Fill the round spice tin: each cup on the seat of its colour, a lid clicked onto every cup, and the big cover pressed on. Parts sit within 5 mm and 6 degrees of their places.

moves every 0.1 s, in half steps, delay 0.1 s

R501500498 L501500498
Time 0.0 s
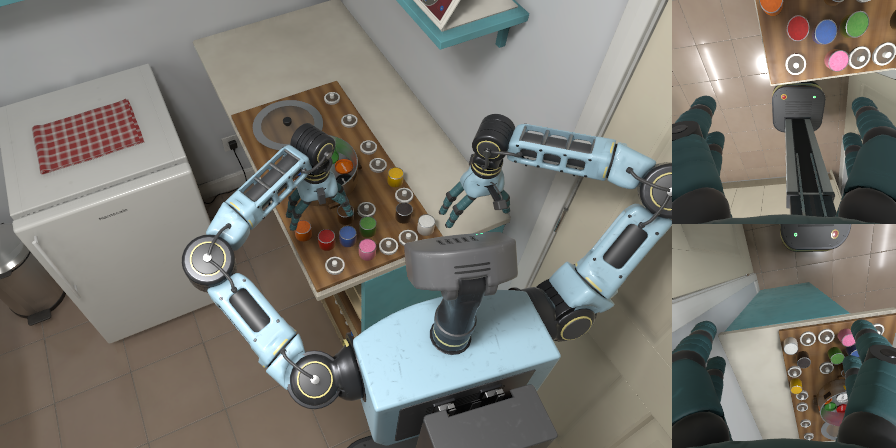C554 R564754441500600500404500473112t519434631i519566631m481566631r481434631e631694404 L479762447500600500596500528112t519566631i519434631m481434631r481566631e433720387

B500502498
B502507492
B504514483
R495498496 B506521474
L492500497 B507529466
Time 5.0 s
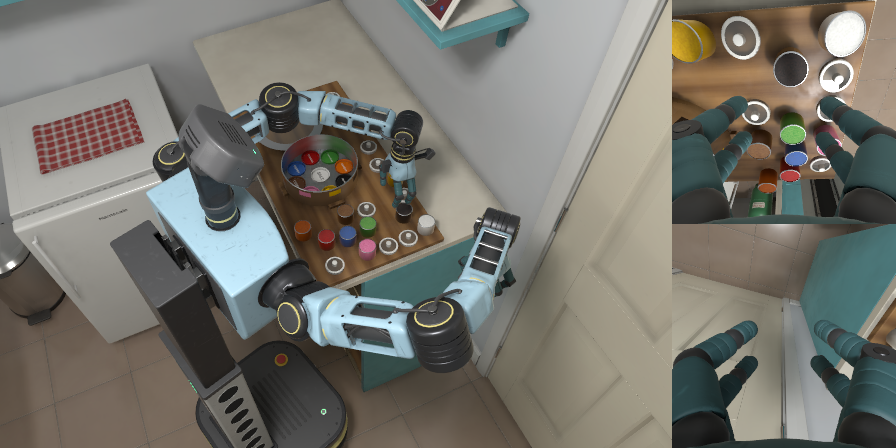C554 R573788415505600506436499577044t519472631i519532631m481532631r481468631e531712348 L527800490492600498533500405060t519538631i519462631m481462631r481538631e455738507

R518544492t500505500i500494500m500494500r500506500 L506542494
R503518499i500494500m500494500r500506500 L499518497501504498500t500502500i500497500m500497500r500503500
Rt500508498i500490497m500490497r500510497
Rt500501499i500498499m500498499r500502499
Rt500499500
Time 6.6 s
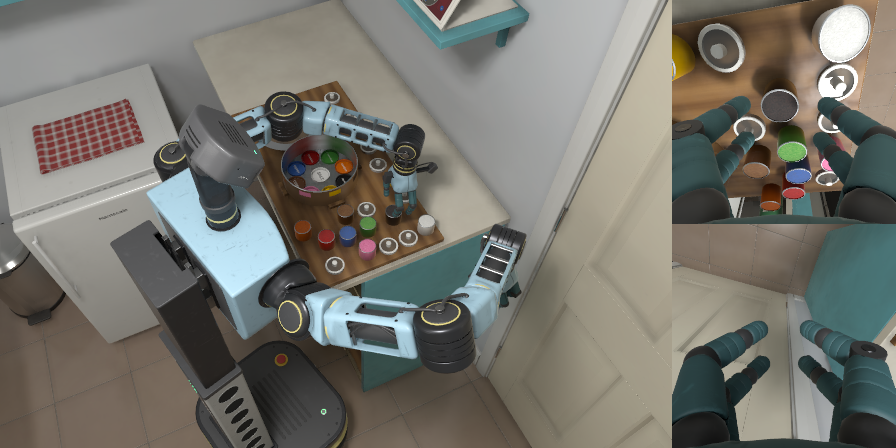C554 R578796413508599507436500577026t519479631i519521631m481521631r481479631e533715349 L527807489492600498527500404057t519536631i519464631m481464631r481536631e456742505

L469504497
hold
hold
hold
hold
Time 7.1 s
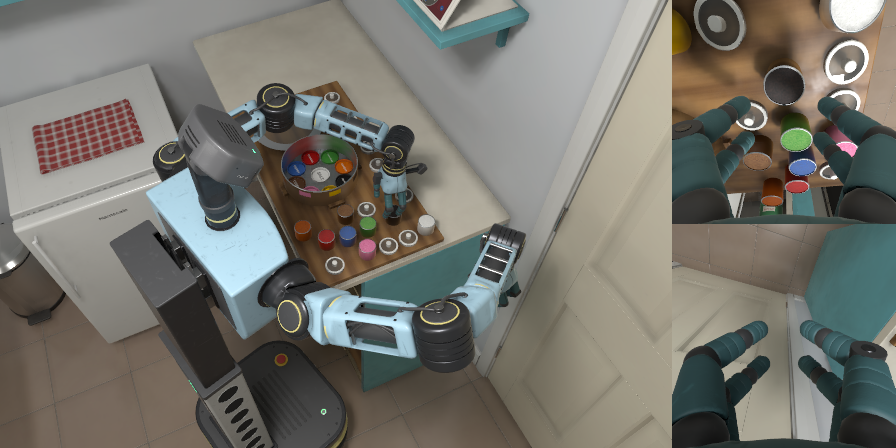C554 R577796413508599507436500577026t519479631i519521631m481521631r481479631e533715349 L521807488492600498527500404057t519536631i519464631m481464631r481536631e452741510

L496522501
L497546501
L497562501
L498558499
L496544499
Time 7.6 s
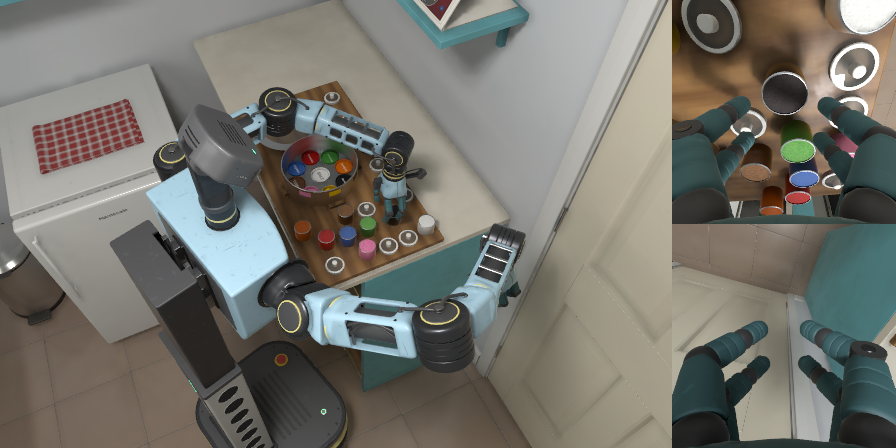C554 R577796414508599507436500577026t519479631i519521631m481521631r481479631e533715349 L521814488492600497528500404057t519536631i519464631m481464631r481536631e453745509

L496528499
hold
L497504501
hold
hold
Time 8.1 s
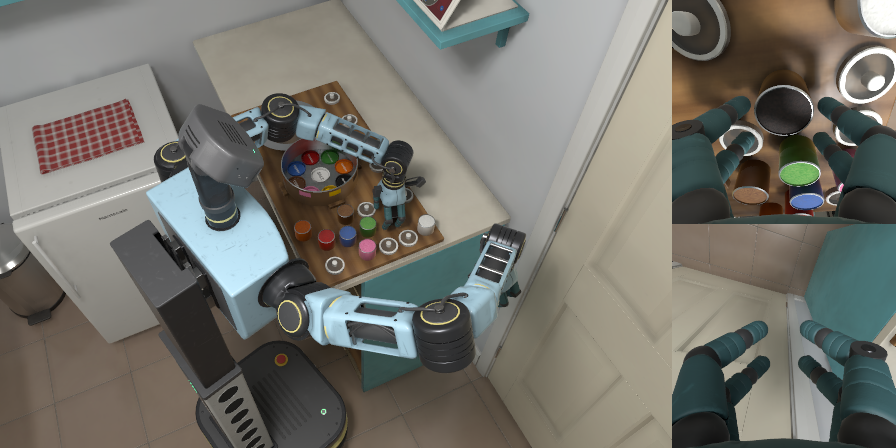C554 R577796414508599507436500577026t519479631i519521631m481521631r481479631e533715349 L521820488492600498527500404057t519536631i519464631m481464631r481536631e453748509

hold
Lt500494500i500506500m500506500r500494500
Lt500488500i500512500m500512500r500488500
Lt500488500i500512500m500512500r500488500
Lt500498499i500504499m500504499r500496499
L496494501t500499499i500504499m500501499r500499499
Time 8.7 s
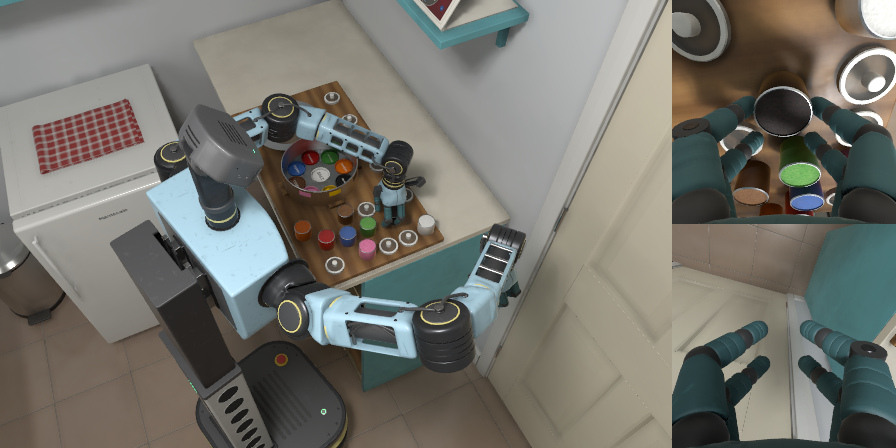C554 R577796413508599507436500577026t519479631i519521631m481521631r481479631e533715349 L521820488492600498527500404043t519528631i519470632m481474631r481526631e453748509

L496470501502500501500m500500499
L492438505t500494499i500508498m500504499r500496499
L479406518502506501500t500494500i500507499
L462390535500514500500
L441402557500526500500e445446552
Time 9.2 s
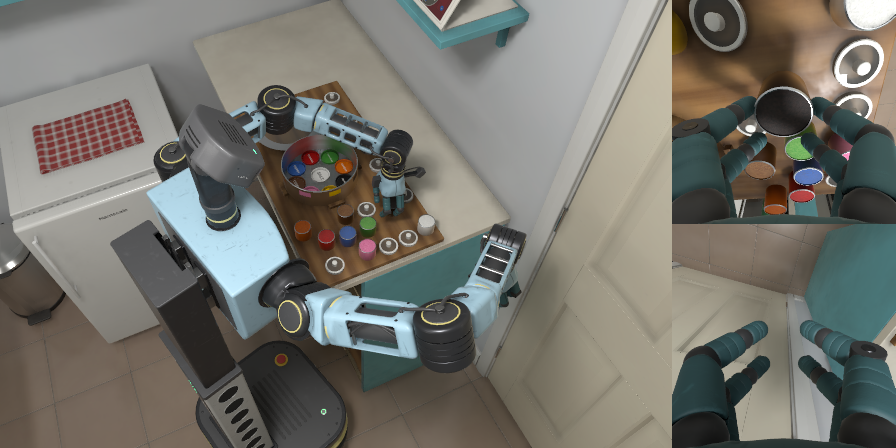C554 R577796413508599507436500577026t519479631i519521631m481521631r481479631e533715349 L520809490492600499526501403042t519528631i519470631m481476630r481524630e452743511

L426426575499536502500e430456558
L418454587499546502500e424472558
L416476591499552502500e416486555
L414494592499554502500e414494550
L414506590499552502500e414502544
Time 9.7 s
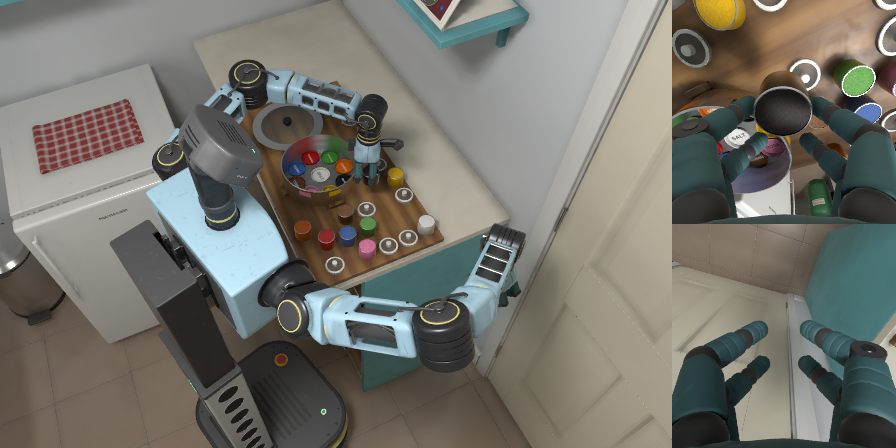C554 R577796414508599507436500577026t519479631i519521631m481521631r481479631e533715349 L504796507493600501495501400042t519528631i519470631m481477630r481523630e435734524

L415522588499546502500
L422536582501538503500
L444550556501526503500
L470556530
L488540509
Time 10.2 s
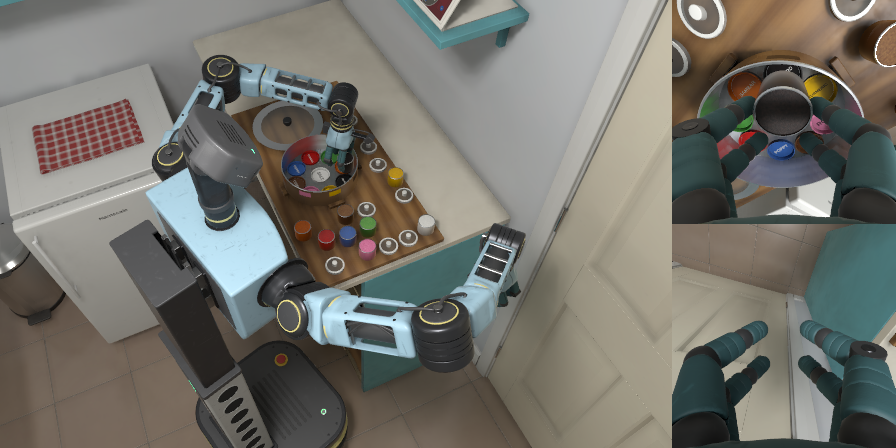C554 R577796414508599507436500577026t519479631i519521631m481521631r481479631e533716349 L488803524492600503465500406042t519528631i519470631m481477630r481523630e418736532

L497520501500500500500
hold
hold
hold
L497520497
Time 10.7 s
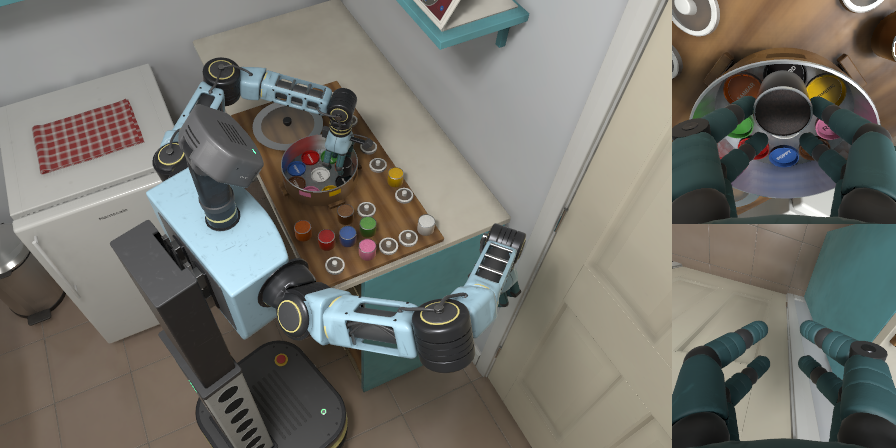C554 R577796414508599507436500577026t519479631i519521631m481521631r481479631e533716349 L488807525492600503465500406042t519528631i519470631m481477630r481523630e417739532

L496544494
L496558494
L497554497
L498540499
L498526499
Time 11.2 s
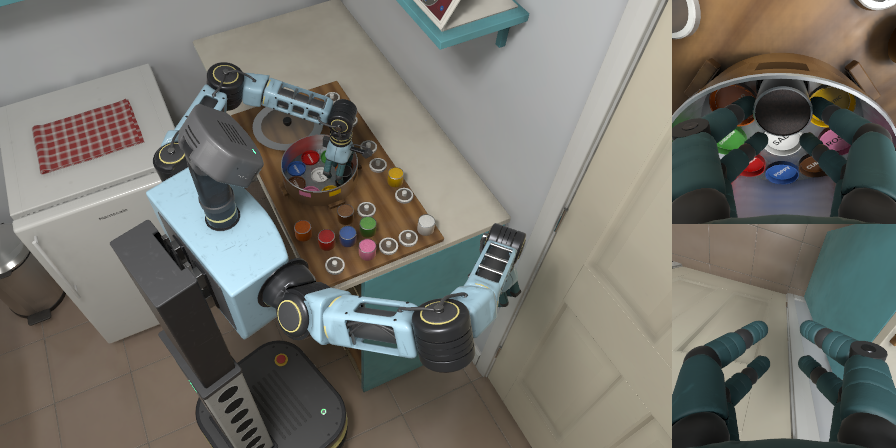C554 R577796414508599507436500577026t519479631i519521631m481521631r481479631e533716349 L488817524492600503465500406042t519528631i519470631m481477630r481523630e418742532

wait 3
Lt500497499i500506499
L496498501t500499500i500502500
Lt500501500i500499500m500499500r500501500
L498492499t500503500i500497500m500496500r500504500
L498464499t500505500i500495500m500494500r500506500
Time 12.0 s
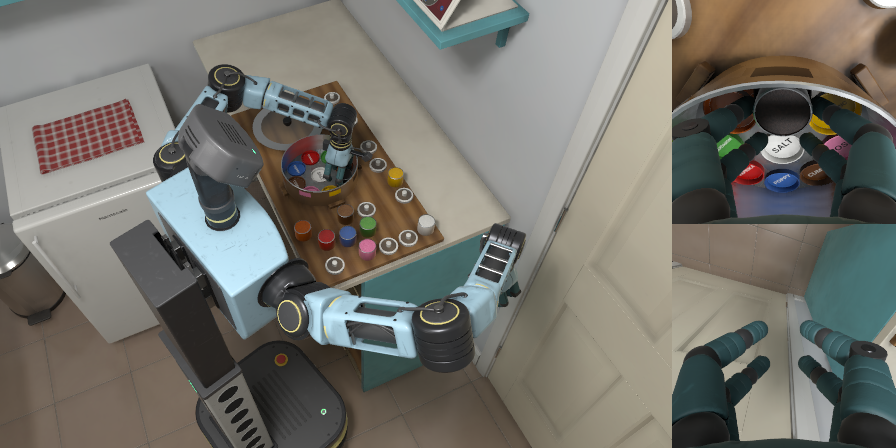C554 R577796414508599507436500577026t519479631i519521631m481521631r481479631e533716349 L488819524492600503465500406044t519529631i519469632m481477630r481523630e418744532

L494434494500498500500
L477416464501492503500t500502500i500499500m500495501r500505501
L454418428501484509500i500501500m500496501r500504501e482458502
L435438398503474516500m500496501r500504501
L426462382503466520500
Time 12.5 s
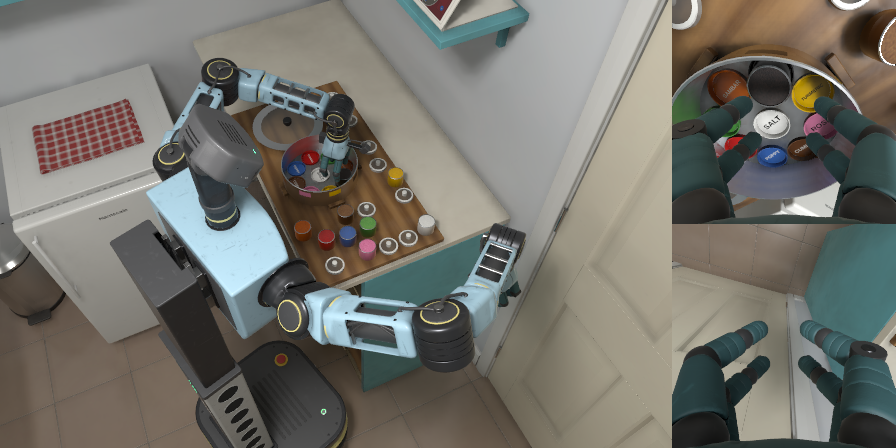C554 R577796414508599507436500577026t519479631i519521631m481521631r481479631e533716349 L484807519491600504469501405052t519533631i519466632m481470631r481530631e415738532

L423484377505460523500
L424496375502458524500
L425504377500458523500
L427510383498464523500e536502489
L437520403498472518500
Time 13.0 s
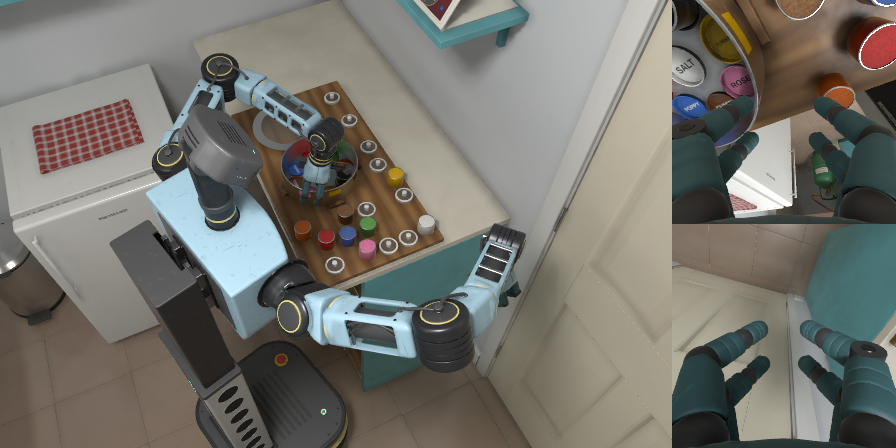C554 R577796414508599507436500577026t519479631i519521631m481521631r481479631e533715349 L468802492475597502497501400051t519533631i519466632m481468631r481532631e418735532

L454526428498482512500
L473522458
hold
L493504495
hold
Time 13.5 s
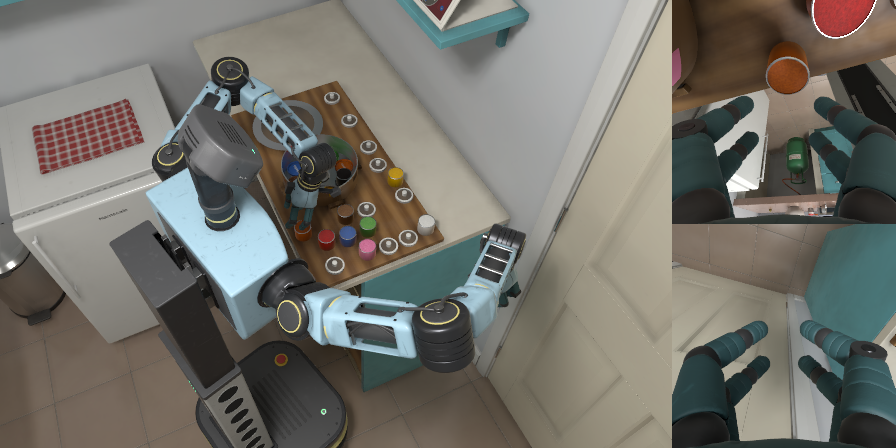C554 R577796413508599507436500577026t519479631i519521631m481521631r481479631e533715349 L459806478467594497510501401051t519533631i519466632m481468631r481532631e423737530

hold
hold
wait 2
L500500500
hold
L498500499
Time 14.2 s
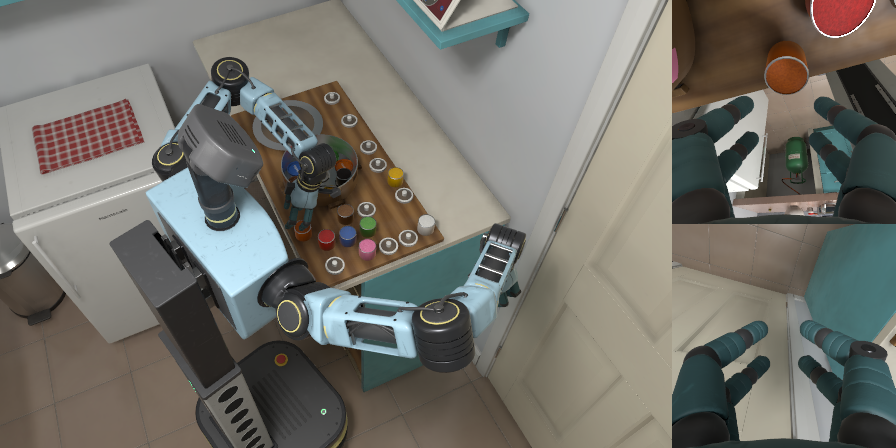C554 R577796414508599507436500577026t519479631i519521631m481521631r481479631e533715349 L459806478467594497510500401051t519533631i519466632m481468631r481532631e423737530

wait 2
L499520497t500503500i500497500m500496500r500504500
L499538497
L499550497
L498546499m500498500r500502500
L498536499
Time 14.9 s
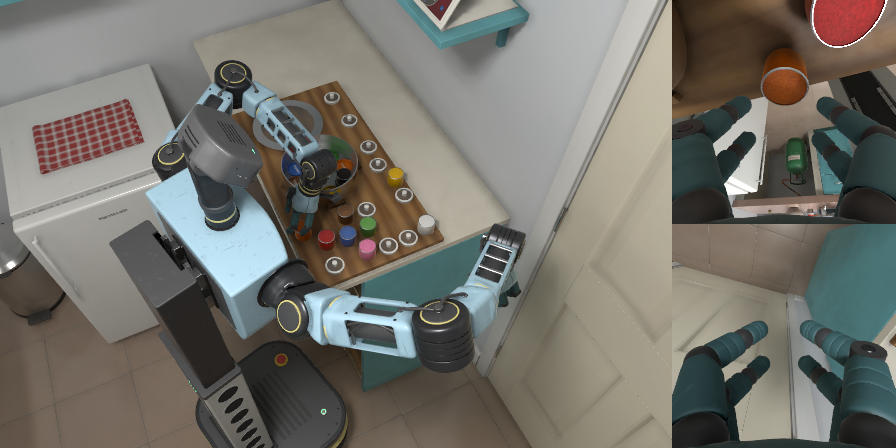C554 R577796414508599507436500577026t519479631i519521631m481521631r481479631e533715349 L460812477467594497510500401056t519536631i519464632m481465631r481535631e424740530

L496524499
L496512499
hold
hold
hold
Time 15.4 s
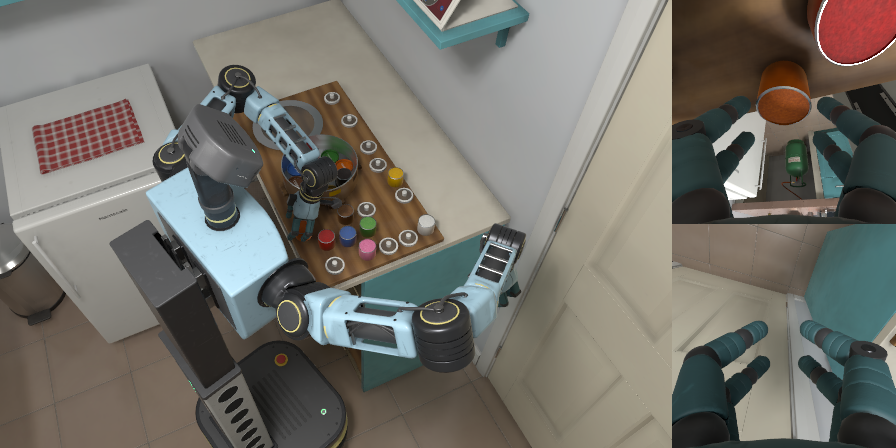C554 R577796414508599507436500577026t519479631i519521631m481521631r481479631e533715349 L460817477467594497510500401056t519536631i519464632m481464631r481536631e425742530

Lt500488500i500512500m500512500r500488500
hold
Lt500492500i500508500m500508500r500492500
Lt500498499i500505498m500504499r500496499
L497482501500498500500
L501452504
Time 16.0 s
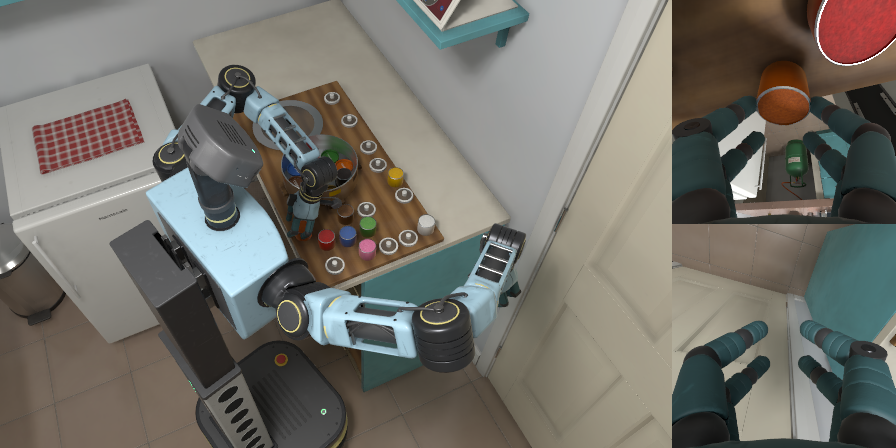C554 R577796414508599507436500577026t519479631i519521631m481521631r481479631e533715349 L460817477467594497510500401042t519528632i519470632m481474631r481526631e425742530

L509420522500498500500t500497499
L520398550500496500500
L537402581500490500500
L550424609499484502500e473470505
L558454627499480502500e484484503
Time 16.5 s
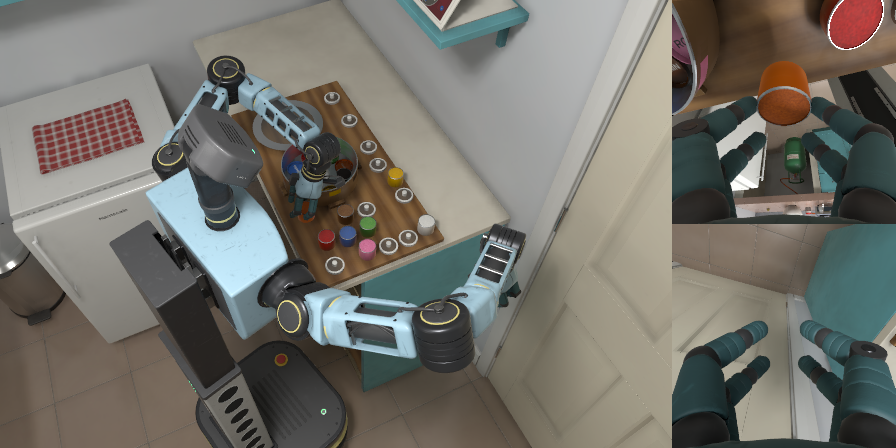C554 R577796413508599507436500577026t519479631i519521631m481521631r481479631e533715349 L463801484467594496513500401042t519528631i519471631m481475630r481525630e420736531

L562478635500476500500e498492499
L563492638502476501500
L563500638502474501500
L562510635503476499500
L559522632503480499500
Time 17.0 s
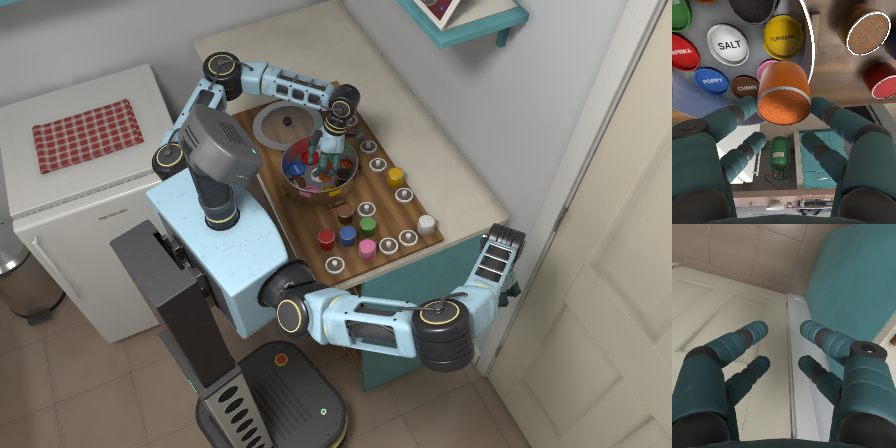C554 R577796414508599507436500577026t519479631i519521631m481521631r481479631e533715349 L477795513467594489531499405042t519528631i519470631m481475630r481525630e420734531

L549536611503486499500
L533548580504490499500
L518546545
L506528519
hold
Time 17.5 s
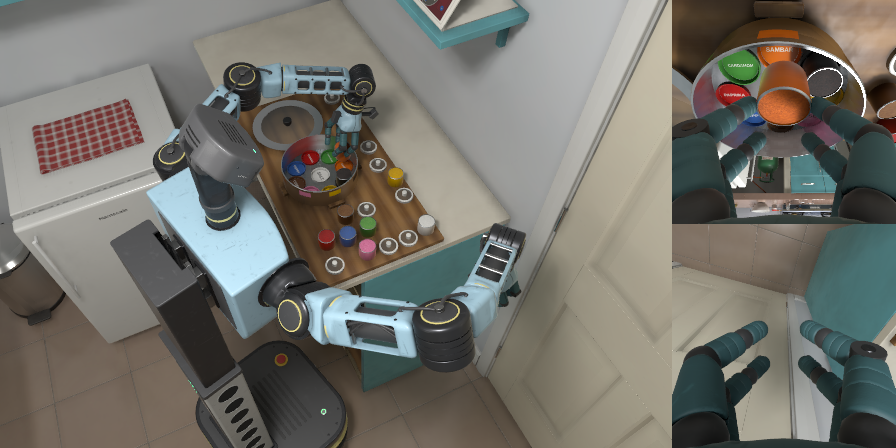C554 R577796414508599507436500577026t519479631i519521631m481521631r481479631e533715349 L488802535468594485542500409042t519528631i519470631m481475630r481525630e430740527

L497502501
L497500501501500498500
hold
L498512499
L498534499
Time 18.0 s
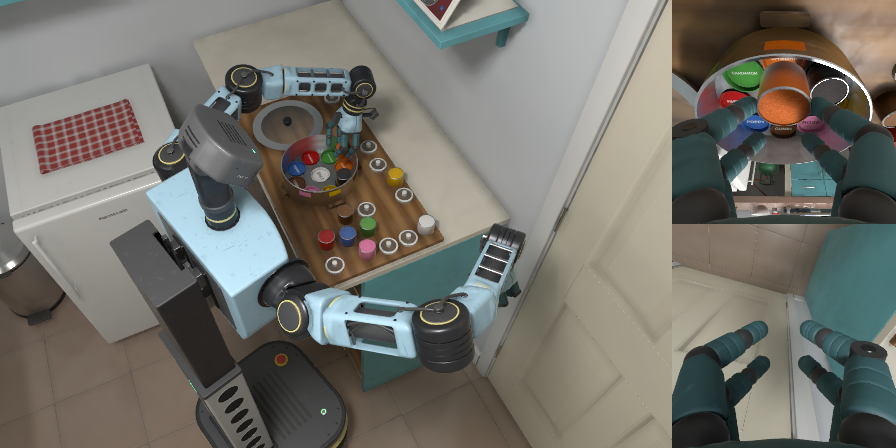C554 R577796414508599507436500577026t519479631i519521631m481521631r481479631e533715349 L488804536469594486542500409042t519528631i519470631m481475630r481525630e431740527

L498552499
L497558501
L498550499
L498534499
L498518499
